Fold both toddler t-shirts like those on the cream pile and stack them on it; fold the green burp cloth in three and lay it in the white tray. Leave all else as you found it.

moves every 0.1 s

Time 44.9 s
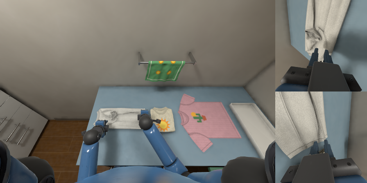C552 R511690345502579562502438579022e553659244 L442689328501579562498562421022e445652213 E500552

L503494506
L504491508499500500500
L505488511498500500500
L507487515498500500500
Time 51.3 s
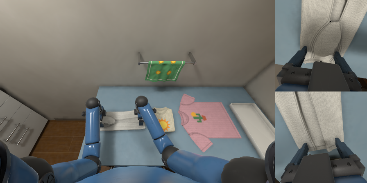C552 R505699340500600500497500600094e539655270 L433699338500600499503499400094e442658261 E500552

hold
L500500499
R500501500 L500501499
R500502500 L500501500
L500502500
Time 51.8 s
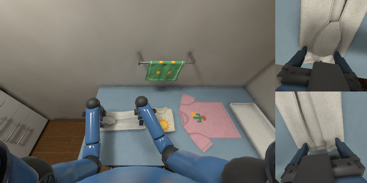C552 R505699340500600500497500600094e539655270 L433699338500600499503499400094e442658261 E500552

R500501500
hold
hold
hold
R500500501500499500500 L500500499
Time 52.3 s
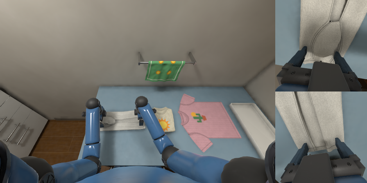C552 R505699340500600500497500600094e539655270 L433699338500600499503499400094e442658261 E500552

R500500503500498500500 L501501498500498500500
R500501506500496500500 L501502496500495500500
R499501509500493500500 L501502493500493500500
R499501513500491500500 L501502490500492500500
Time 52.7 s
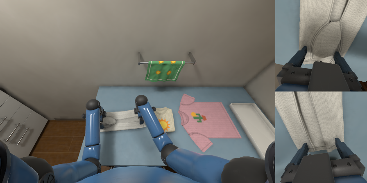C552 R505700344500600500489500599094e539654272 L433700336500600500511500401094e442658259 E500552

R499501516500489500500 L503503488500489500500
R498501517500488500500 L504503487500488500500
R497501517500488500500 L505502486500488500500
R497501517500488500500 L506502487499488500500
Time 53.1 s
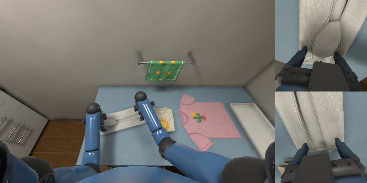C552 R504700351500600500471500596094e536651278 L435700330500600500529500404094e443659253 E500552

R496501517500488500500 L507502487499487500500
R496501517500488500500 L508502487499487500500
R496501517500488500500 L509502487499488500500
R495501516500487500500 L510502488500488500500
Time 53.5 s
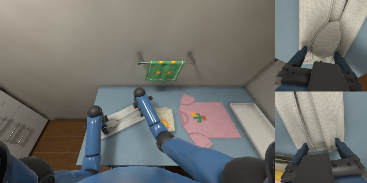C552 R502700358500600500456500590094e534648285 L438700326500600500544500410094e443659248 E500552

R495501516501487500500 L511502489500487500500
R495501515501488500500 L512501489499487499500
R495501515500488500500 L513502489499488499500
R494501515500488500500 L514502490500488500500
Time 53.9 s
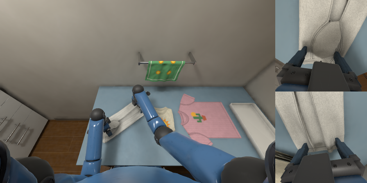C552 R500700366500600500437500578094e532644292 L444700321500600500563500422094e444659243 E500552

R494501514500488500500 L515502490500488500500
R496501511500491500500 L512502492499490500500
R498501506
R499501501500499500500
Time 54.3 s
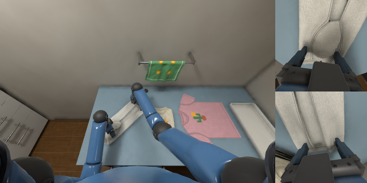C552 R498700369500600500429500571094e530640296 L447700318500600500571500430094e443659240 E500552

R500501500
hold
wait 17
R498501503500497500500 L505502498500497499500
R496501509500492500500 L512502495500492499500
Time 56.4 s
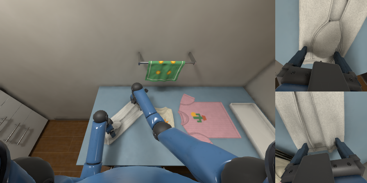C552 R498700370500600500428500569094e529640297 L448700318500600500572500431094e443659240 E500552

R494502512500489500500 L517502493500488500500
R494502512500488500500 L519502492499487500500
R493501511500488500500 L520502493499488500500
R493501511500488500500 L520502494500488500500
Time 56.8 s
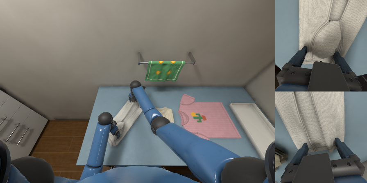C552 R496700375500600500417500555094e527635302 L456700314500600500584500445094e442658238 E500552

R493502511500487500500 L521502495500488499500
R493501510500487500500 L522502495500488499500
R493501509500488500500 L523502496499487499500
R494501508500488500500 L523502497499487500500
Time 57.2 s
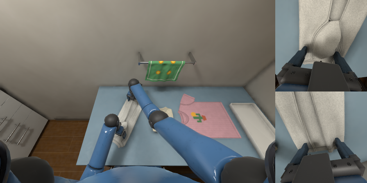C552 R493700379500600500408500538094e524629307 L465700312500600500593500462094e440658238 E500552

R494501507500488500500 L524502498500488500500
R494502507500488500500 L525501498500488499500
R494501506500488500500 L526502499500488499500
R494501505500487500500 L526502500499488500500
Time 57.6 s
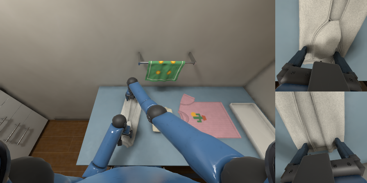C552 R490700382500600500402500520094e522623312 L476700311500600500598500480094e440659241 E500552

R495502504500488500500 L524501500499488500500
R496501503500490501500 L521502501500490499500
R497501502500493500500 L516502501500493499500
R498502501500495500500 L512501501500495500500
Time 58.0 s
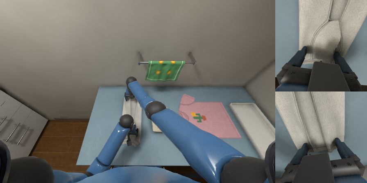C552 R489700384500600500400500505094e520619314 L485700311500600500600500495094e442659245 E500552

L507502500500497500500
L503502500
R500502500
hold
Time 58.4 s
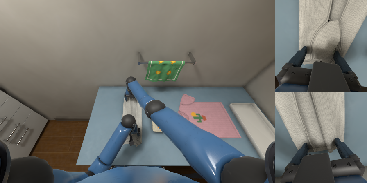C552 R488700384500600500400500503094e520618315 L486700311500600500600500498094e443659246 E500552

R500502500500500500460 L500502500499500499460
R500500500500500500490 L500500500500500499490
R500497500500500500490 L500497501501500500490
R500493500501501500490 L500493502502500500490
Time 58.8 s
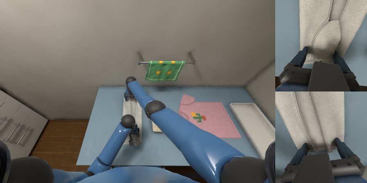C552 R488700384500600500400500502089e520619314 L486700311500600501600500498082e443659246 E500552

R500488500501502500490 L500488502503501500490
R501485500500502500490 L500486503505501500490
R501484499500502500460 L499485504506500500460
R502486500500506500460 L498487506505504501460
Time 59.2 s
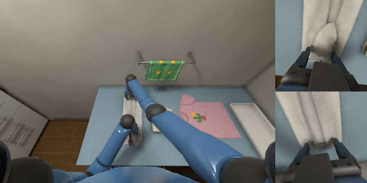C552 R488695384500600500400500505084e521623312 L486695312501600506600500497072e442659245 E500552

R503490500500511500460 L497490510504511502500
R506493500500515500465 L494493515503516502500
R509494500500517500500 L491494519502517502500
R511494501500517500500 L489494524503518503500
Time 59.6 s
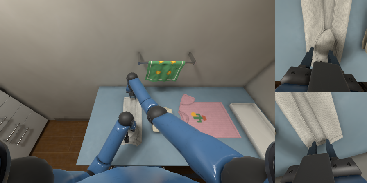C552 R491690384500600501404500526032e523625310 L484690319500599512597503476043e444659247 E500552

R512495500499517500500 L488495527503518503500
R514496500499518500500 L487496530502518503500
R514496500500518500500 L487496532503518503500
R513497500500517500500 L488496532503518503500
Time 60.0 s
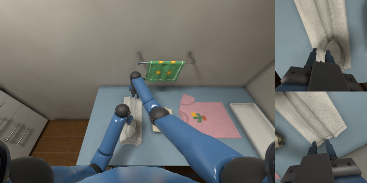C552 R497688384500600500414500551032e526628309 L478688332500599516586508450032e447658254 E500552

R512498500500517499500 L489497532502518503500
R510499501500517499500 L491498531502518503500
R508499501500517500500 L494499528502517503500
R506499500500517500500 L496499525500517503500
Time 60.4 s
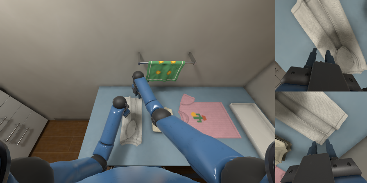C552 R501688384500600500431500572032e528629309 L474688345501598519569513429032e449657263 E500552

R505500500500517500500 L498500524499517503500
R505501500500516500500 L498500524498516502500
R505501501500516500500 L498500523497516502500
R504501501500516500500 L498501523497517502500
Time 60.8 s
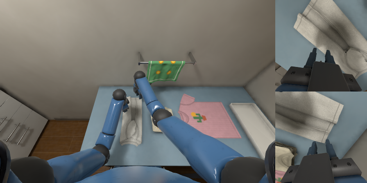C552 R503688384500600500449500586032e529630309 L473688355501599516551513415032e451654275 E500552

R503501501500517500500 L498502523497516502500
R503502500500517500500 L498501523497516503500
R503502500500516500500 L499501522497517503500
R502502500500516500500 L500502521497516502500
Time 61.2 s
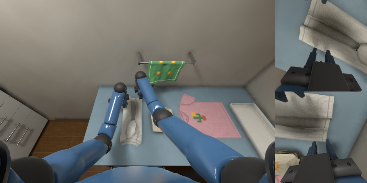C552 R505689384500600500475500597032e530630309 L473689367501600509524509403032e453650286 E500552

R501502500500516500500 L500502521498516502500
R500503500500513500500 L499502521498513502500
R500504499500509500500 L500503520497508501500
R500505499500506500500 L501505519497505500500
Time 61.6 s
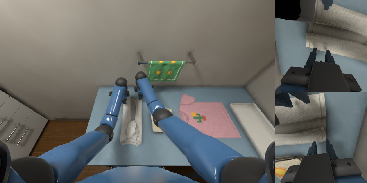C552 R505690384500600500495500600032e530630309 L473690376500600505505505400032e455644296 E500552

R499507500500504500500 L501507519497504500500
R499508500500503500500 L501507516498504500500
R499507500500503500500 L501506514498503500500
R498505500500502500500 L500505510498502500500
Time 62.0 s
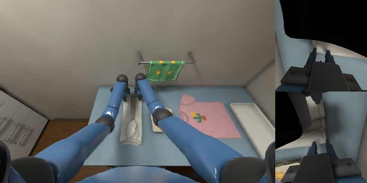C552 R505693384500600500501500600032e530629309 L474694383500600500499500400032e456637305 E500552

R499503500500501500500 L500503507
R499501500500501500500 L501502504500501500500
R500500499
hold
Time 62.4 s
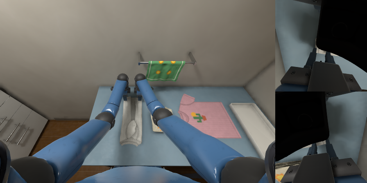C552 R504694384500600500503500600032e530629309 L474695385500600499497499400032e457634308 E500552

hold
hold
hold
hold
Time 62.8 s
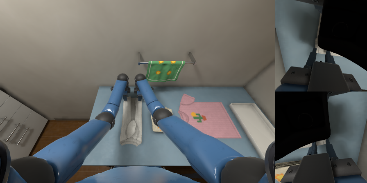C552 R505694384500600500503500600032e530629309 L474695385500600499497499400032e457634308 E500552

hold
hold
hold
hold
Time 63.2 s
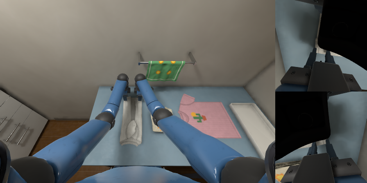C552 R505694384500600500503500600032e530629309 L474695385500600499497499400032e457634308 E500552

hold
hold
hold
hold
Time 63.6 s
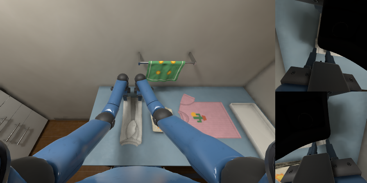C552 R505694384500600500503500600032e530629309 L474695385500600499497499400032e457634308 E500552

hold
R499502500 L499502499
R499505500 L499505499
R499509500 L499509499
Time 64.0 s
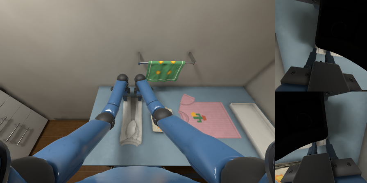C552 R504696384500600500503500600032e530629309 L474696385500600499497499400032e457635308 E500552

R499512500 L499512499501500500500
R499511500501500501500 L499511499
R499507499 L499507499
R500503499
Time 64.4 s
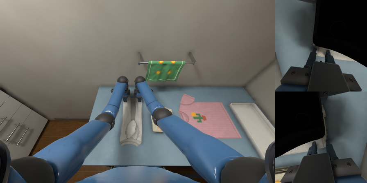C552 R504700384500600501503499600032e530629309 L473700385500600500497500400032e457635307 E500552

hold
L500501500
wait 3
R500501500 L500501500
R500502500 L500502500
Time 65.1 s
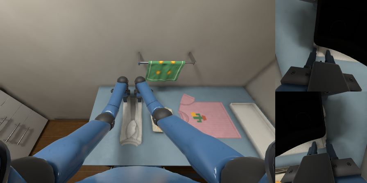C552 R504700385500600501503499600032e529629310 L473700385500600500497500400032e456635307 E500552

R500502500 L500503500
R500503500
hold
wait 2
R500503500499500500468 L500503500500500500468
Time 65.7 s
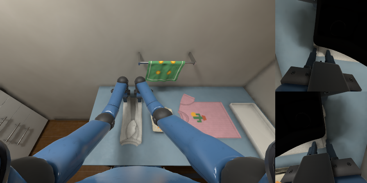C552 R504700385500600501503499600032e529629310 L473700385500600500497500400032e456635307 E500552

R500503499 L500503499
R500503497 L499503497
R500503496 L500504496
R500503495 L500504495
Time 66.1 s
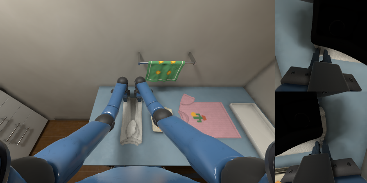C552 R504700384499600500503500600006e530629309 L473700384500600501497501400010e456636306 E500552

R500504495 L500504495
R500504495 L499504495
R501504496 L499504496
hold
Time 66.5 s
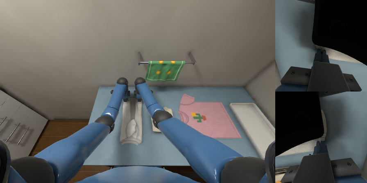C552 R504700382499600501503499600004e530631308 L473700383500600501497501400006e456638305 E500552

L500504498
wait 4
L500505498
hold
hold
R500501498500500499500 L499501498
R501497497501500499500 L499497497500500500500
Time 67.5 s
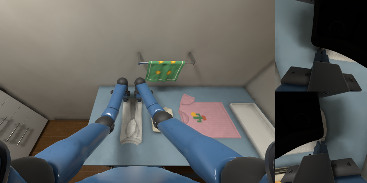C552 R504700382500600501502499600004e530632307 L473700382500600501497501400006e456638304 E500552

R501490496502500500500 L500491497502500500500
R500483496503500500500 L500483496503500500500
R500478493504500500500 L500478493504500500500
R500476491505500499500 L500475491504500500500
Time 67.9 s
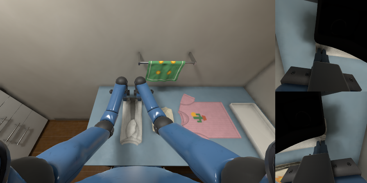C552 R504692379500600506502494600004e531637301 L473692380500600506498506400005e455641299 E500552

R501476489505500499500 L500476489505500500500
R500477489506500500500 L500477489506500500500
R500478487507500500500 L500478487507500500500
R500479485508500499500 L500478485508500500500
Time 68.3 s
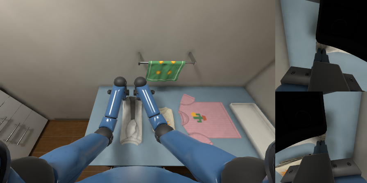C552 R504682374501599516502484599004e532643293 L473682374501599516498516401005e454646292 E500552

R500480483509500500500 L500480482508500500500
R500480481509500500500 L500481481508500500500
R500483480508500500500 L500483480508500500500
R500486479507500500500 L500486480508500500500
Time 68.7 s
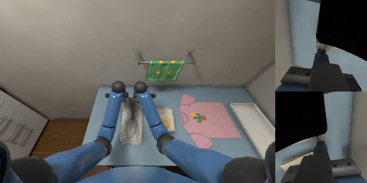C552 R504674365501596529502471596004e534649283 L473674366501596529498529404005e453652281 E500552

R500488479506500500500 L500489479507500500500
R500489478506500499500 L499490478505500500500
R499491476506500499500 L500490476505500500500
R499491475505500500500 L500491475505500500500
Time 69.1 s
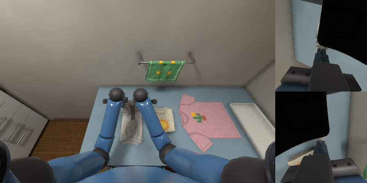C552 R503669355502593538502462592004e536653273 L473669356501593537498537407005e451656270 E500552

R500492474505500500500 L500492474505500500500
R500494474505500500500 L500494474505500500500
R500497475504500500500 L500497474505500500500
R500499474503500500500 L499499474504500500500
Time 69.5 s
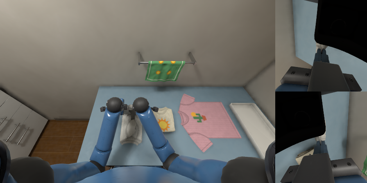C552 R503667345501590544502456590004e540656263 L472667346501590543498543410005e448658258 E500552

R500501473502500500500 L499501474
R499503473501500500500 L500503474
R499506474501500500500 L500506473501500501500
R500507474 L500507473
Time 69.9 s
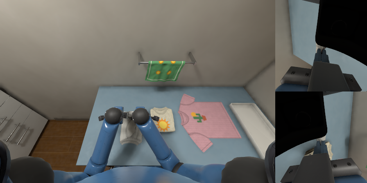C552 R503669331502589546502454589004e545658253 L472669332501589546498546411005e443659246 E500552

R500508474 L500508474
R500509475501500500500 L500509475
R500511477 L500511477
R500513478 L500513479
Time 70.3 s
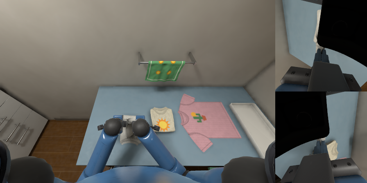C552 R503673321502588547502453588004e552659245 L472673322501589546498546411005e436658235 E500552

R500516479 L500516480
R500518481 L499518481
R500518484 L499518484
R500516487 L500516487501500499500
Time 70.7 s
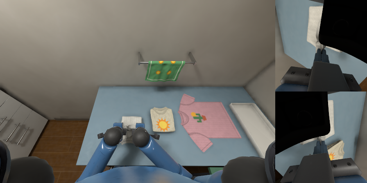C552 R503681313502588547502453588004e559658239 L471681314501589546498546411005e429655226 E500552

R500512491 L500511491
R500508495 L500507494500500500500
R500504498 L500504497
hold
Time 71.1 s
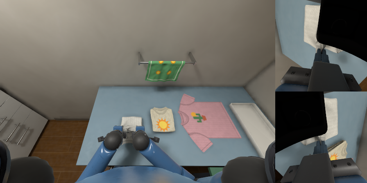C552 R502684311502588547502453588004e562658238 L471684311501589546498546411005e425653222 E500552

hold
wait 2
R500501499 L500502499
R500504497 L501505498
R500508495 L501508497501500500500
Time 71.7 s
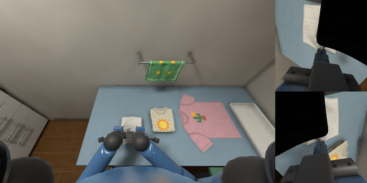C552 R502685310501588547502453588004e562658237 L471685311501589546498546411005e425653222 E500552

R500511495 L501511495
R500515495 L501514495
R500517495 L500517496
R500516496 L500516497
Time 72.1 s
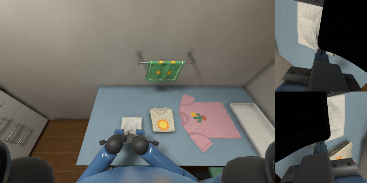C552 R502692308502588547502453588004e565657236 L472692309501588547498547412005e422652220 E500552

R500514498 L500513497
R500510499 L500509498
R500506500 L500506500
R500503500 L500503500
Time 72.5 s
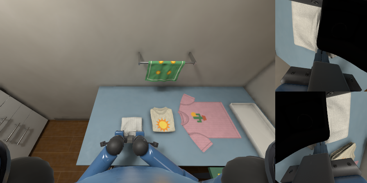C552 R502696308501588547502453588004e566657235 L472696309501588547498547412005e421651219 E500552

hold
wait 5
R500500500500500500520 L500500501500500500519
hold
L500500500
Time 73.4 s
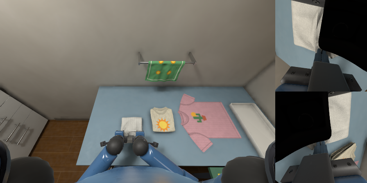C552 R502696308501588547502453588004e566657235 L472696309501588547498547412010e421652219 E500552

hold
hold
hold
hold
R500499499499500500500 L500499498
